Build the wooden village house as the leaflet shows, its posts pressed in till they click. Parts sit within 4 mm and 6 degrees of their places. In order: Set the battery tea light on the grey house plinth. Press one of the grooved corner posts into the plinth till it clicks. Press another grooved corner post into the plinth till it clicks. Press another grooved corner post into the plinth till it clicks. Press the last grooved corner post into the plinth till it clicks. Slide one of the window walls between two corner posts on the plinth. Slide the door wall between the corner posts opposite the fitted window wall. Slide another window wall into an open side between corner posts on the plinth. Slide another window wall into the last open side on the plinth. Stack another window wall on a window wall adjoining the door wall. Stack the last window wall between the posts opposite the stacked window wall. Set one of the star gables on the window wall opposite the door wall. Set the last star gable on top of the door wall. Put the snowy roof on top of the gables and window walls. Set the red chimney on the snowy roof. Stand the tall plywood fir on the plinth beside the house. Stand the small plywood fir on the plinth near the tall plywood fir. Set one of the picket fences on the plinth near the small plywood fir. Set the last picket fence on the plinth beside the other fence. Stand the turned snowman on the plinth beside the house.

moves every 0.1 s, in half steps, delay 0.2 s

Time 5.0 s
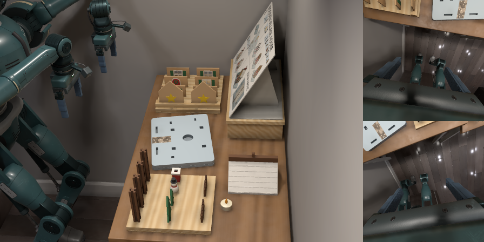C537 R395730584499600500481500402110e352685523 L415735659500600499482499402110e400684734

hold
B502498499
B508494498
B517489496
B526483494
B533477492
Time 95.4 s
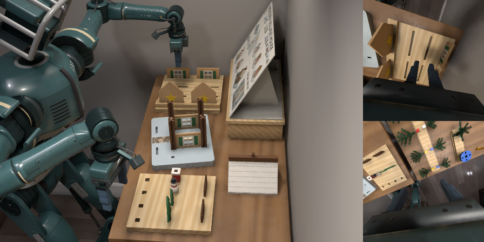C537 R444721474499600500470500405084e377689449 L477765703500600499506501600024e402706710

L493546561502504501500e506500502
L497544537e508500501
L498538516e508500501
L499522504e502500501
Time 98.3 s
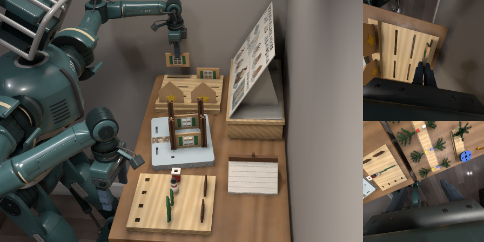C537 R444721474499600500470500405084e377689449 L476762716501600500509500600005e401707710

L510458402
L509466397500496500500
L509474397500496500500
L510480395500496500500
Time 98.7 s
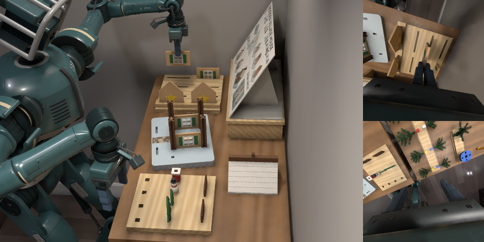C537 R444721474499600500470500405084e377689449 L478751699501600499507501600005e403706710

L511484393497496501500
L511486393497494501500
L509488393
L509488393500496500500
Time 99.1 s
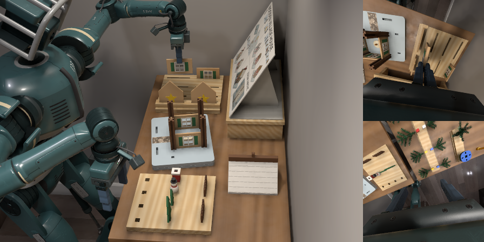C537 R444721474499600500470500405084e377689449 L480746673500600500503500600005e413705708

L511488393500496500500
L511490393498494499500
Re502500501 L509490397e576492459
L510490402500496500500e573488456
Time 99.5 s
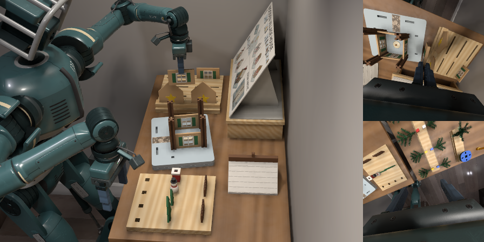C537 R444721474499600500470500405084e377689449 L482743650500600500500500600005e428705703

L510492402500496500500
L509496403500496500500
L509496410498496499500
L508500412498496499500
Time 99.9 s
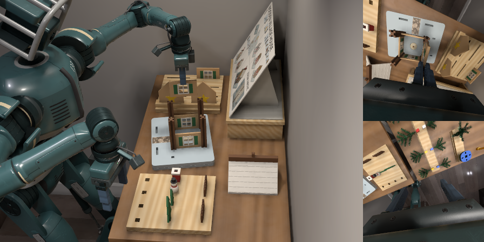C537 R444721474499600500470500405084e377689449 L484742631500600500497500600005e445703693

L506506417
L507510426500498500500
L506516447
L505522470498498499500
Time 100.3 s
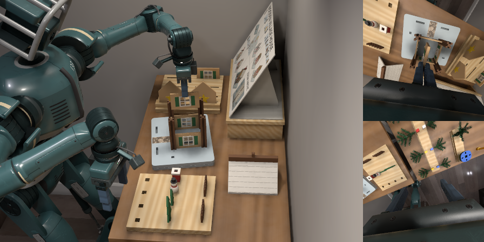C537 R444721474499600500470500405084e377689449 L485742609500600500495500600005e458703680

L500516487
L499506497
hold
hold
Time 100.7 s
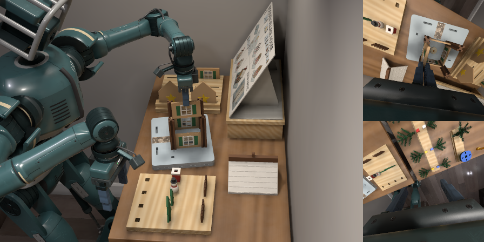C537 R444721474499600500470500405084e377689449 L486746603500600499493501600005e462704674

L500508500e501496498
L500518500e501500498
L500530500e497506501
L498540499500500500500
L498552499
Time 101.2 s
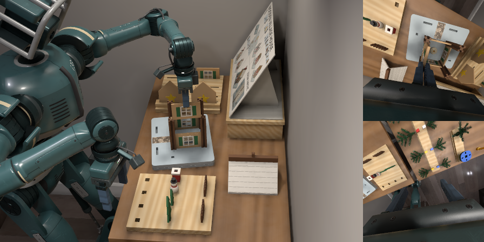C537 R444721474499600500470500405084e376688449 L486747603500600499493501600005e462704675

L498562499
L497560501
L497546501
L498524499
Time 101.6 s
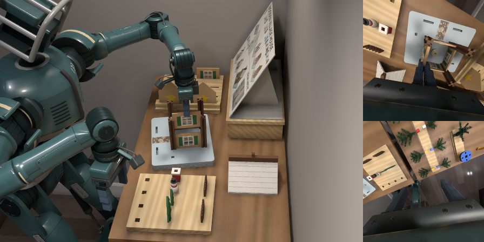C537 R444721474499600500470500405084e377690449 L486758603500600499493501600005e462708675

hold
hold
hold
L497496501
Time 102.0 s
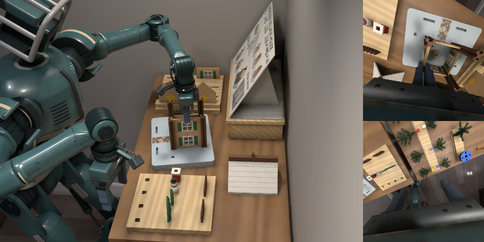C537 R444721474499600500470500405084e377690449 L486763603500600500493501600005e461710675

L497482501
L498468499
L498462499
L498462499
L498462499
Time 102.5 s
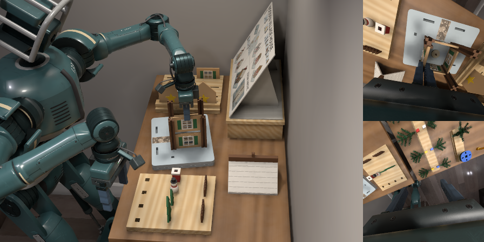C537 R444721474499600500470500405084e377690449 L486760603500600499493501600005e461709675

L500462500
L500464500
L500466500
L500470500
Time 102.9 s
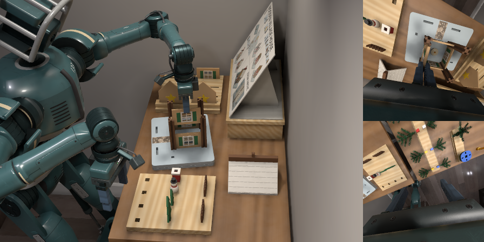C537 R444721474499600500470500405084e377690449 L486752603500600499493501600005e462706675

L500482500
hold
L500500500
hold
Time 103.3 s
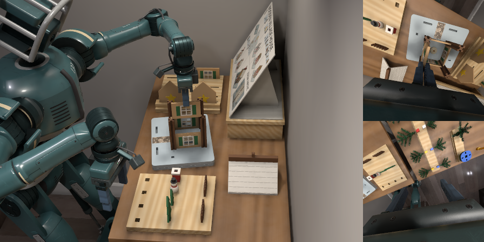C537 R444721474499600500470500405084e377690449 L486746603500600499493501600005e462704674

hold
L500508500
L502516501
L502520501
L500520500
hold
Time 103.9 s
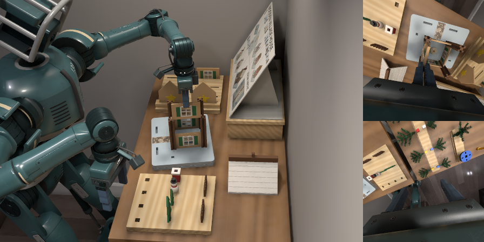C537 R444721474499600500470500405084e377690449 L486747603500600499493501600005e462704674

L500504500
hold
hold
L500520500
L498540499
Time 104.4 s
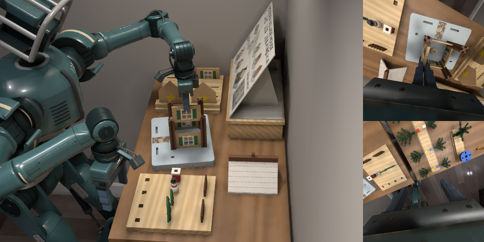C537 R444721474499600500470500405084e377690449 L486750603500600499493501600005e462705675

L498552499
L498554499
L498544499
L497530501
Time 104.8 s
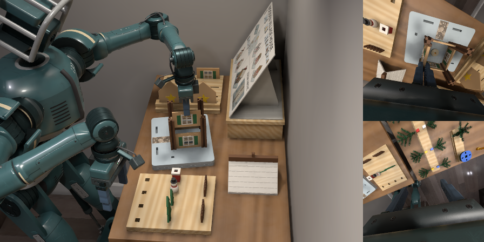C537 R444721474499600500470500405084e377690449 L486757603500600499493501600005e462708675

L497516501
hold
hold
L500494500
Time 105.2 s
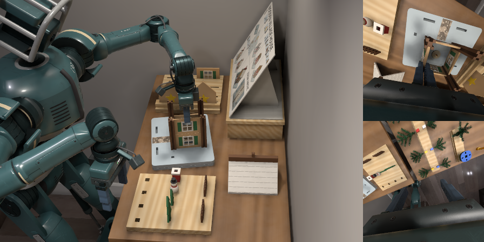C537 R444721474499600500470500405084e377689449 L486763603500600499493501600005e461711675

L500480500e503484499
L500466500
L500462500
L500462500
L500464500
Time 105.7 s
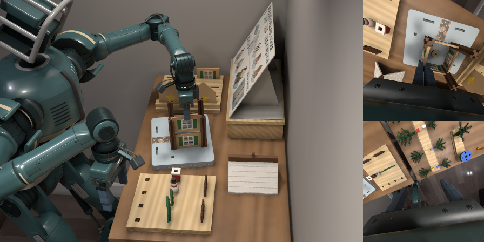C537 R444721474499600500470500405084e377690449 L486760603500600499493501600005e461708675

L500464500
L500464500
L500466500
L500470500
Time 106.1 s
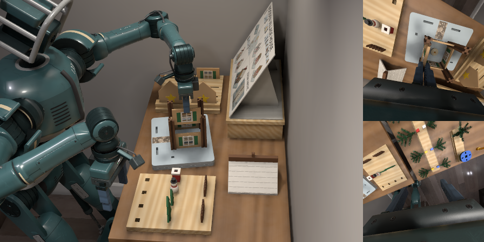C537 R444721474499600500470500405084e377690449 L486752603500600499493501600005e462706675

L500482500
hold
hold
hold
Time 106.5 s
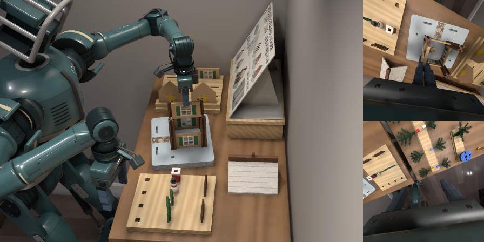C537 R444721474499600500470500405084e377690449 L486746603500600499493501600005e462703674

hold
hold
hold
L500502500
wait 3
L501506498
L501514498
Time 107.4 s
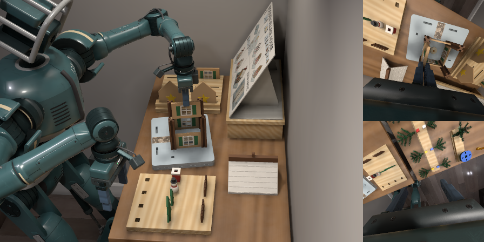C537 R444721474499600500470500405084e377690449 L486746603500600499493501600005e462704674

L501520498
L500520500
L498514499
hold
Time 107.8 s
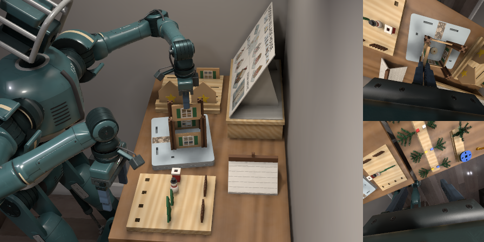C537 R444721474499600500470500405084e377690449 L486749603500600500493500600005e462705674

hold
hold
L500520500
L500540500
L498552499
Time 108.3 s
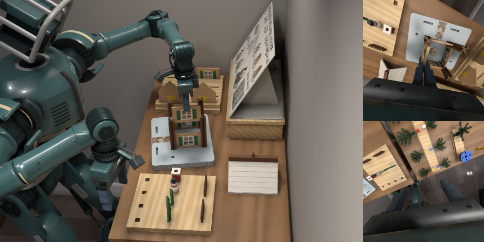C537 R444721474499600500470500405084e377690449 L486750603500600499493501600005e462705674

L498554499
L498546499
L498532499499500502500
L498516499
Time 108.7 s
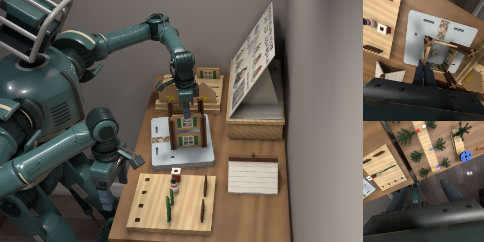C537 R444721474499600500470500405084e377690449 L486760603500600500493500600005e462709675

hold
hold
L498496499
L498482499
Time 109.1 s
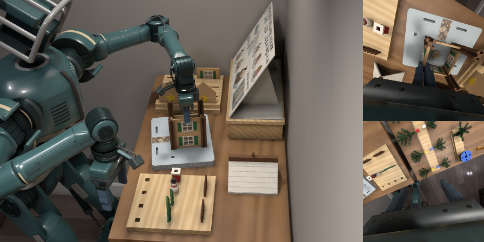C537 R444721474499600500470500405084e377690449 L486763603500600499493501600005e462711675

L500466500
L500460500
L500462500
L500464500e501478498
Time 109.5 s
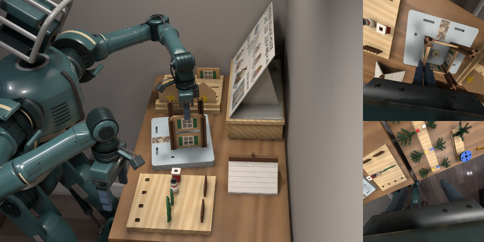C537 R444721474499600500470500405084e377690449 L486759603500600499493501600005e462709675

L500464500
L500464500
L500466500
L500470500
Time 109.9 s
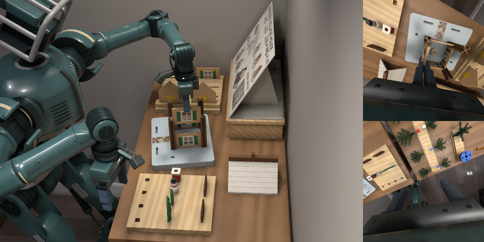C537 R444721474499600500470500405084e377689449 L486752603499600499493501600005e462705675

L500482500
hold
L501500503
hold
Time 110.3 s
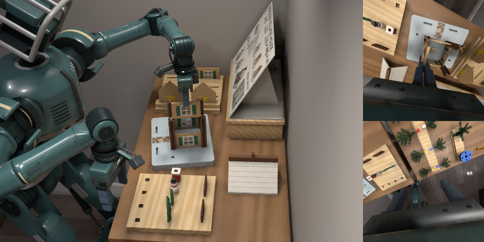C537 R444721474499600500470500405084e377690449 L486746603499600499493501600005e462703674

hold
L500508500
L502516501
L502532501
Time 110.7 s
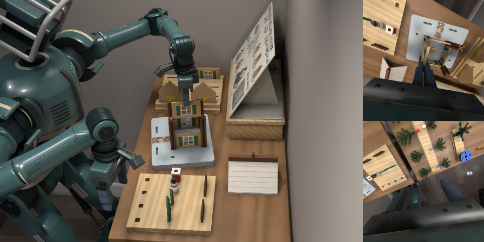C537 R444721474499600500470500405084e377690449 L486746603499600499493501600005e462703674

L500548500
L498556499
L498558499
L500548500
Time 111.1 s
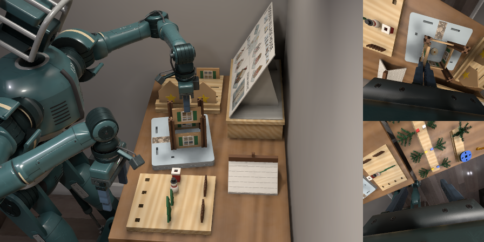C537 R444721474499600500470500405084e377690449 L486754603499600499493501600005e462706675

L500534500
L500518500
hold
hold
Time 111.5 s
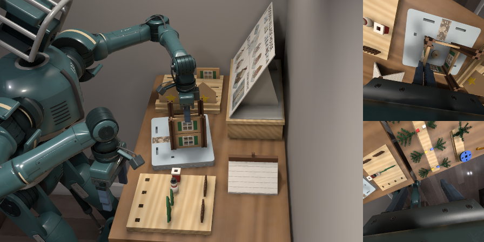C537 R444721474499600500470500405084e377690449 L486763603499600499493501600005e461710675

L500502500500500500519
hold
hold
hold
